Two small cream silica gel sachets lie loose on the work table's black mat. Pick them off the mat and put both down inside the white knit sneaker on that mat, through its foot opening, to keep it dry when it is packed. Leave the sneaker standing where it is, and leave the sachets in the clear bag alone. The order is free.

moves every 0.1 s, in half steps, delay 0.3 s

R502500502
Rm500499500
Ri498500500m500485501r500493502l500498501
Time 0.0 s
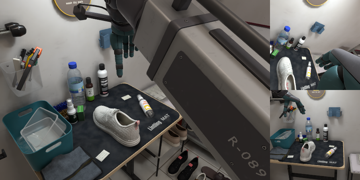C533 R492558376500600499499501600093t515490622i521603619m504605623r487605619l472601598e511518331

Ri496500500m500461494r500464501l501481507
Ri495500500m501442477r501442485l504457503
Rm502449466r503439464l509440482
Rm502470470r504461462l509451468
Ri499500500r503484472l507474470
Rm501497493r501497489l503492483
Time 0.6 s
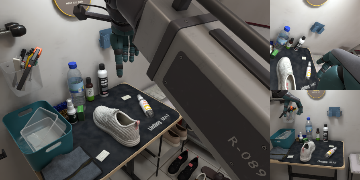C533 R492558376500600499499501600075t515490622i517603619m505556611r487558615l474571605e511518331

Rr500499495
R502500512t500504500i500497501r500499497
R501502530500498500500t500508500i500494502r500499497
R502506552500494500500t500510500i500491503
R501510570500492500500t500510499i499490502
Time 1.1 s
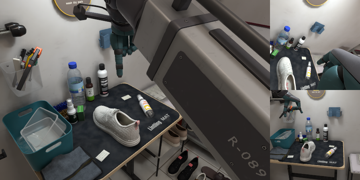C533 R492558376500600499499500600065t515490622i516603619m506537587r491532580l482532572e511518331

R502516588500488500500t500510496i499490497
R502524602500484500500t500511489i500490491
R502534608500482500500t500510487i501490486
R501540610502480502500t501510489i502490487
R500548606502478502500t501507493i501490492
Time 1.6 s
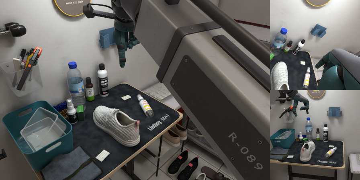C533 R492561393500600499492501600043t515506620i515589620m506537587r491532579l482532571e511519344

R502556602502476500500t501505497i501496497
R502562598502476500500t500505498i500498499
R502568592502476502500t500502500i500497499l501500500
R502574588502474502500t500506499i501493498m500499497r500499497l501500498
R501578582502474500500t500501499i500499500m499500500r500500499l501500500
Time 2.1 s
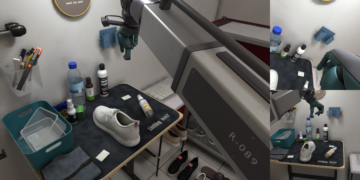C533 R492573421501600499472501596023t516518606i517576606m507537587r491532579l482532571e514527371

R501584576502476500500t500503499i500497499m500499500r500499498l500500499
R501590570502478502500t500499500i499503501m500500502r500500501l500501501
R501598564500478502500
R500602558500480500500t500498500
R500606550502484500500i500501500
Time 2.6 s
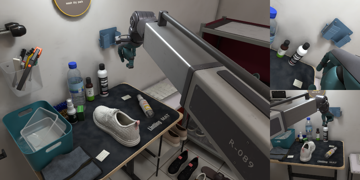C533 R491594442500600499451501587016t516523605i517572605m506536586r491531577l482532569e517544395

R500608540502486500500r500500499
R501606530
R503598520500496502500
R502580512
R502560506
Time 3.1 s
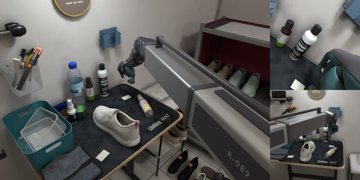C533 R491622456501600499438501579019t516521605i517574605m506536587r491531578l482533570e519567412

R502536502
R502516500
hold
hold
hold
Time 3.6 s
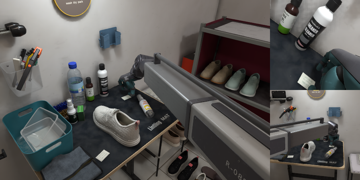C533 R491639458500600500438500578019t516521605i517574605m506536587r491531578l482533570e520584415

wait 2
R502496502
hold
R504498500
hold
R502500500
R502502500
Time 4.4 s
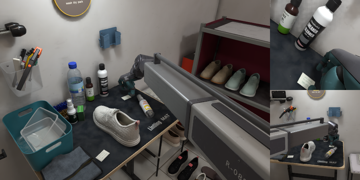C533 R491638458500600500438500578019t516521605i517574605m506536587r491531578l482533570e520584415

R506506502
R508508502
R508508502
R508508500
R508510500
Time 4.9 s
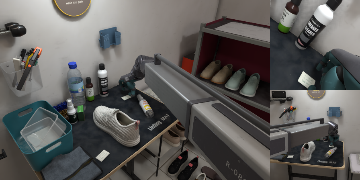C533 R492639458500600500438500578019t516521605i517574605m506536587r491531578l482533570e520585415

R508510500500502498500
R508510502
R506508502
R506510502
R504510500
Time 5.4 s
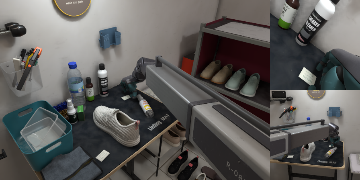C533 R494642458500600500438501579019t516521605i517574605m506536587r491531578l482533570e522587415

R502510500
R500510500
R502510500
R502510500
R502508500
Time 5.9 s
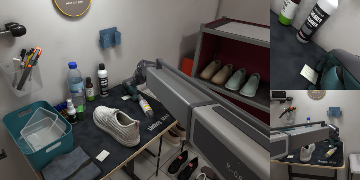C533 R494645458501600500438501579019t516521605i517574605m506536587r491531578l482533570e522589415

R502498500
R502498500
hold
hold
hold
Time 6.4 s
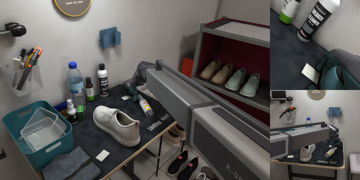C533 R494646458500600500438500579019t516521605i517574605m506536587r491531578l482533570e522591415

hold
Rt500501499i500499500
Rt501504499i501496500
Rt501505499i501495500
hold
Rt500503500i500495500
Rt500502500i500495500
Rt500502500i500495500
Rt500502500i500495500
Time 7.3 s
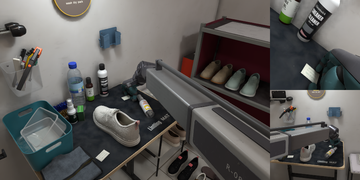C533 R494646458501600500438501579012t517526604i518570605m506536587r491531578l482533570e522591415

Rt500499500i500499500
R502502500t500502498i500497498m500499498r500499497l501499499
Ri501497498m500498496r500499496l501499496
Rt501505499i501495498m500498496r500499496l502499496
Rm500498496r500499496l502499496
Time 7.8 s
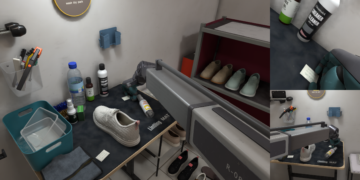C533 R494646458501600500438501579009t517527604i518565605m506536587r491531578l482533570e522591415

Rm500498496r500499496l501500496
Rt500504498i500497499m500498496r500499496l501499496
Rt500503498i500497499m500499496r500499496l501500496
Rm500499496r500499496l501500497
R500502502
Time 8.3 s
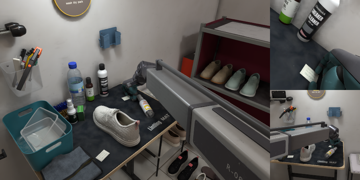C533 R494646458500600500438500579005t518528605i518564604m507533581r492530573l483531564e522591415

R500492502m500500497r500500496l500500499
R500478500
R502458496
R502442490500498500500i501495498m500501498r500500497
R501428472502484500500
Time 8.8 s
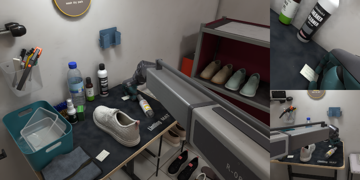C533 R494645458501600500438501579004t518529604i518564605m507532576r492529568l483531559e522590415

R498416454504468498500
R498420442504454496500
R497434434504446496500
R499448428504442496500
R499458424504442498500
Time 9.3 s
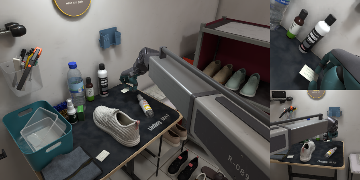C533 R494627451502600502427500568005t518529604i518565605m507533573r492529567l483531559e523576411

R499466422504440498500
R499474420504440498500
R499480420506440500500
R499484420506440502500
R499488418504440502500
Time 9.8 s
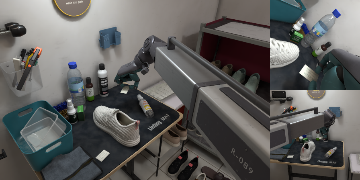C533 R493615432502600509402500522005t518529604i518565605m507533573r492529567l483531559e527564401

R499492416504440500500
R499498418504440502500
R499502420504440502500
R499508428504442502500
R499512438502448504500
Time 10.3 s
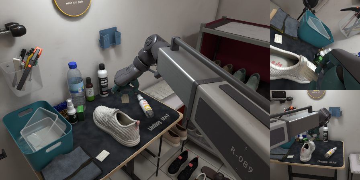C533 R492611410495599515405500469005t518529604i518565605m507533573r492529567l483531559e528561392

R500516454500458504500t499501499i501495497m500500499
R501518472500470502500
R501514486500484500500
R502506496500494500500
hold
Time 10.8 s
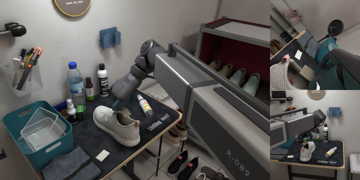C533 R491614394485598515428500430005t518529604i518564605m507533573r492529567l483531559e525563385

hold
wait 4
R508508502506500506500
R512516500513500513500
R512524498515500517500
R510530498515500517500
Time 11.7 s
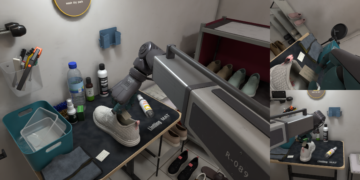C533 R491615393485598514432500427005t518529604i518564604m507533572r492529567l483531559e524564385

R510530498517500517500
R512528496517500517500
R512520494515500513500
R510514494510502512500
R506506496506502508500
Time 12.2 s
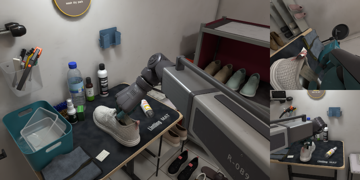C533 R493621393471592526432500427005t518529604i518564604m507533572r492529567l483531559e532571378

R504504500t499501499i501496498
Ri500499500r500500499
Rt500499500i500501500r500500501l499500500
Rr499500500l499500500
Rt501498500i500501500r500500499l501500500
